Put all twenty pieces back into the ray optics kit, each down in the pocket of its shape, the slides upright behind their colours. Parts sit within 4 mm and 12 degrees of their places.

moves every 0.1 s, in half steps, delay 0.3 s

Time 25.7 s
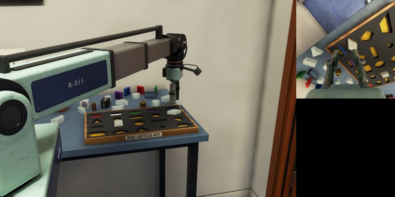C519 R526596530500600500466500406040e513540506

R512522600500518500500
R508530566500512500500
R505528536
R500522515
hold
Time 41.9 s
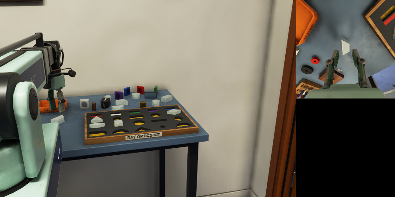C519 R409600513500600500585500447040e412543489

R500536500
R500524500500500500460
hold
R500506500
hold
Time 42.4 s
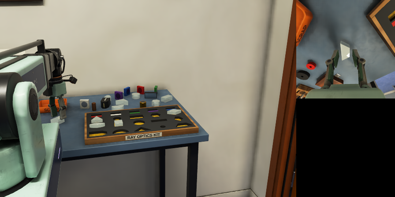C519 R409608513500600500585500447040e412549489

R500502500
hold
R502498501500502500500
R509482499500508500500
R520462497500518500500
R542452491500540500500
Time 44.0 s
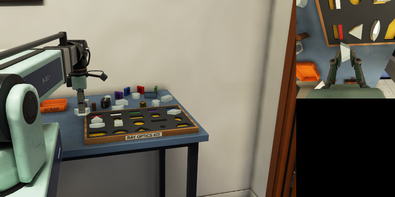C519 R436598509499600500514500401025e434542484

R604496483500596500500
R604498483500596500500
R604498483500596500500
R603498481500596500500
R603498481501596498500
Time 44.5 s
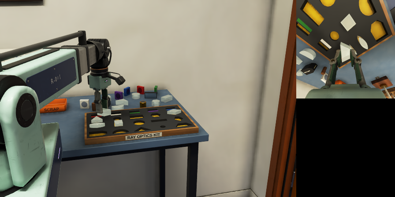C519 R457598506500600500450500413025e451541481

R603500481499596497500
R604500481498596499500
R604500481498596499500
R604500481500596500500
R603500481501596498500
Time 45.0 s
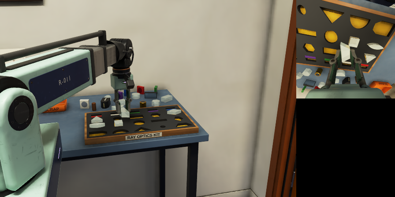C519 R477597502500600500407500462025e468541479

R602502483501596498500
R602502483500596500500
R602502483500596500500
R603502481500596500500
R603502481498596499500
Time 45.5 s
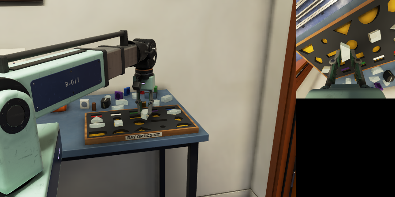C519 R498597499500600500404500527025e485541476

R604502481498596499500
R602502483500594500500
R593504483500584500500
R579506486501572498500
R554512489499550497500
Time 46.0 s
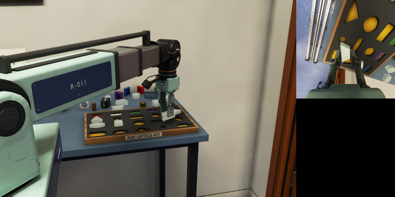C519 R518598495499600500441500581025e503541475

R533518494499530497500
R514518497500514500500
R507516499500506500500
hold
R500504500
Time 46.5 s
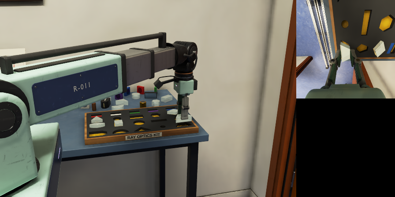C519 R531600493500600500477500597025e515542474

hold
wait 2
R500504500
R500510500500502500500
R500516500
R500518500
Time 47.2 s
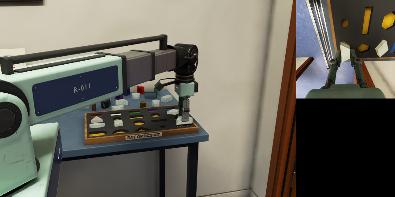C519 R531602493500600500479500598025e516544473

R500520500
R500520500
R500516500
hold
hold
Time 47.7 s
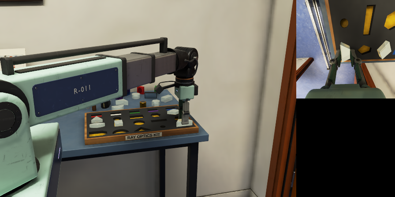C519 R531605493500600500479500598025e516547473

R500502500500500500511
hold
hold
R500500500
R500496500
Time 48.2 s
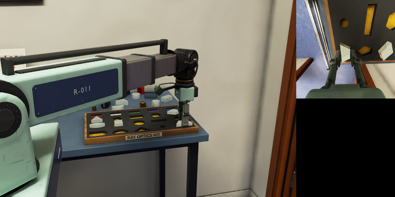C519 R531606493500600500479500598030e516548473

R499474502
R499446508500498500500
R496424533500494500500
R493418562500488500500
R488438599500480500500
R485464628500474500506
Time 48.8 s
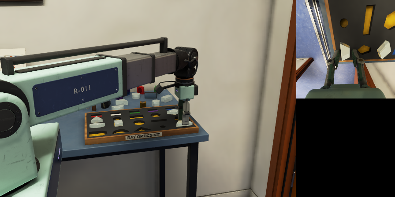C519 R531603494500600500479500598036e516545474

R481486645500470500500
R482496652500470500500
R481498654500470500500
R481500654500470500500
R479500655502470501500
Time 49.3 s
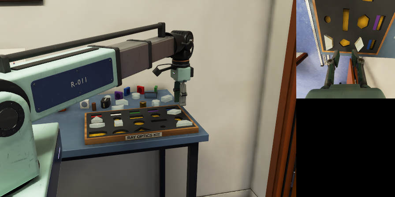C519 R529592512500600500467500594036e515536491

R480500653502470501500
R480500653502470501500
R482502652500470500500
R482506648500470500500
R483514635500472500500
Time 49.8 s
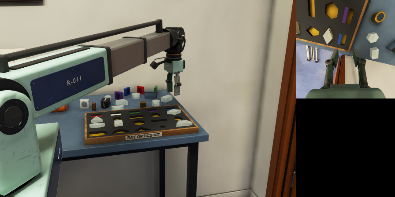C519 R525592543500600500448500585042e513536521

R486530604502478501500
R491542570502486501500
R494542536
R497532518
hold
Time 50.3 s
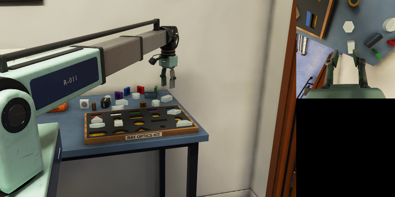C519 R521594571500600499432500574042e511537548

R499510502
hold
hold
hold
R500518500
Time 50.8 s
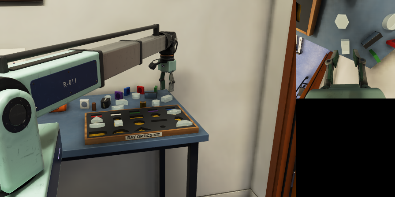C519 R520600575500600500430500571042e511543552

R500536500
R500548500
R500548500
R500536500
R500526500
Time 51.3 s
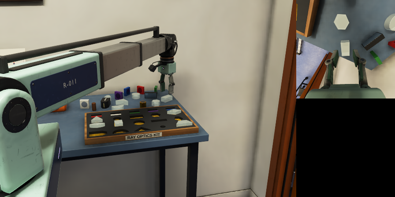C519 R520603575500600500430500572042e511545552

hold
hold
hold
R500500500500500500460
R500500500500500500460
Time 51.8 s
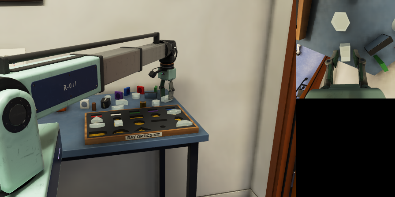C519 R520609575500600500430500572042e510551552

R500500500500500500460
R500500500500500500460
hold
hold
R500488496
R496464490500502500500
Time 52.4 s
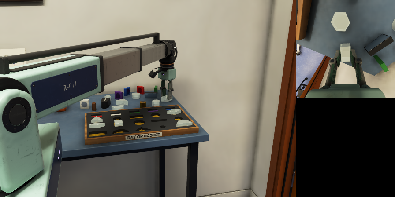C519 R520609575500600500430500572027e511551552

R483446467500508500500
R464440434500516500500
R446450403500524500500
R435462382500530500500
R429476370500534500500
R426488367498536499500
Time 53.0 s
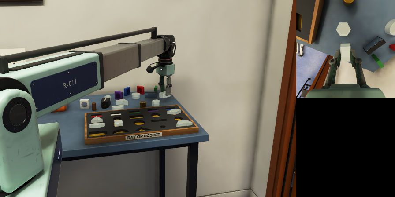C519 R517602569500600500434500575027e508545548

R426494367498536499500
R424498366497536501500
R424500366499534502500
R425502364499534502500
R430504373500532500500
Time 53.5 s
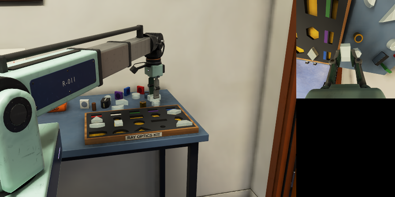C519 R503598544500600500453500588027e495541523

R439506387500530500500
R452510414500524500500
R470518445
R483520472
R494520489
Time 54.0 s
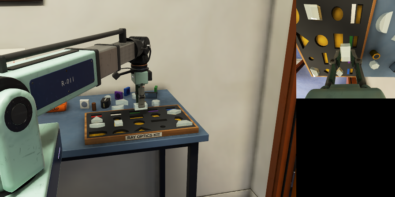C519 R490598519500600500474500597027e482541497

hold
hold
R500502500
hold
hold
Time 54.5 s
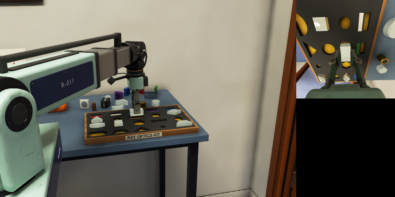C519 R487601513500600500478500598027e478544490

R500504500
R501510498
R501516498
R500518500
R500520500
R500520500
R500516500
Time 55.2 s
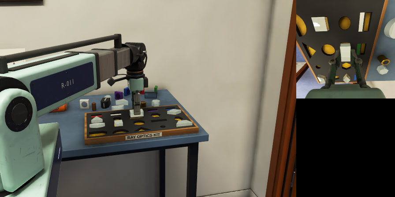C519 R487603513500600500478500598027e478545490

hold
hold
hold
R500502500500502500511
hold
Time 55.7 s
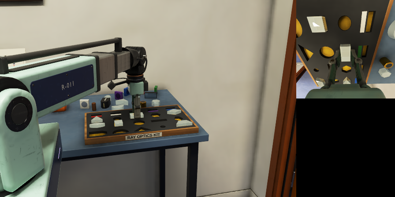C519 R487606513500600500478500598027e478548490

hold
hold
R500486500
R499464502
R499438513
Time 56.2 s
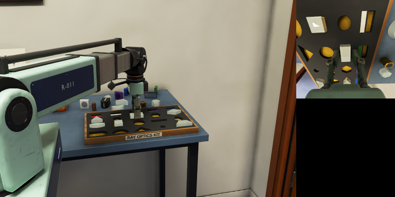C519 R487606513500600500479500598038e478548490

R497420533
R496426565
R494450597
R493474620500500500518
R494492633
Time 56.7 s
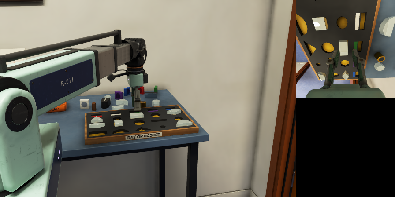C519 R487597516500600500479500598038e478542491

R494498638
R493500637
R493500637
R493502637
R493504637
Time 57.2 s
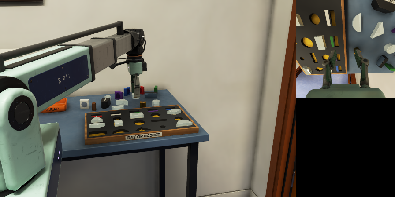C519 R485592540500600500479500598056e478536513

R492508639
R494514633
R494520627
R495526610
R496532587
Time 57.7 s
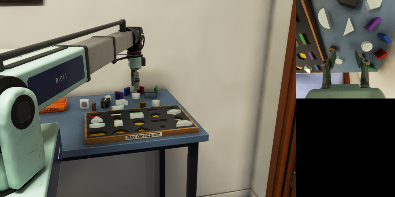C519 R483593567500600500479500598056e477537540

R498532559
R497528533
R498518516
R500510506
hold
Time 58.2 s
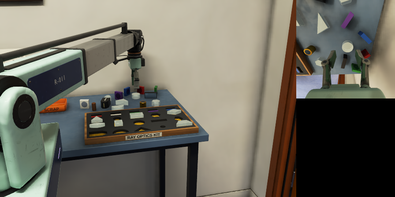C519 R482598586500600500479500598056e477541561

R500502500
hold
hold
hold
R501518498
R501536498
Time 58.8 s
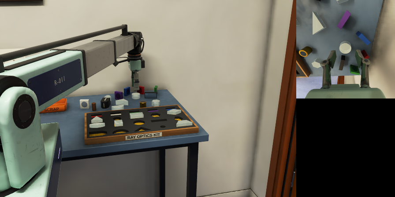C519 R482600587500600500479500598056e477543563

R501548498
R501546498
R500534500
R500524500
hold
R500506500
